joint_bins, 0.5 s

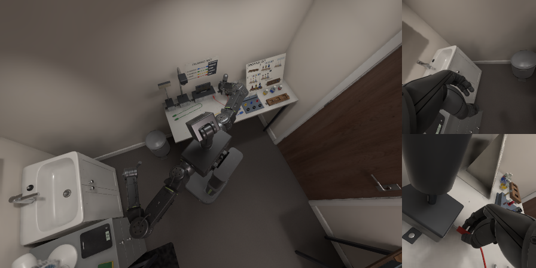R joints 66 82 -115 66 73 -48 127, 304 -701 864, 21 7 -98, -52 -83 -17, 6, tips 12 30 104, 20 49 105, 4 49 104, -8 36 47, -18 35 43. L joints 75 100 -82 135 65 -69 60, 364 383 1073, -18 -7 -98, -92 -33 19, 26, tips 13 -20 104, 20 -59 105, 5 -59 105, -9 -34 56, -18 -33 50. Torso joints 830. Base. Camera -112 264 2239, 24 -31 -92, -79 -62 1

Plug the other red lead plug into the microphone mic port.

143 123 108 122 136 132 127 0 128 128 128 128 128 128 128 128 128 128 128 128 128 128 128 128 128 128 128 127 128 128 84 128 128 128 128 128 128 128 128 128 128 128 128 128 128 128 129 128 128 128
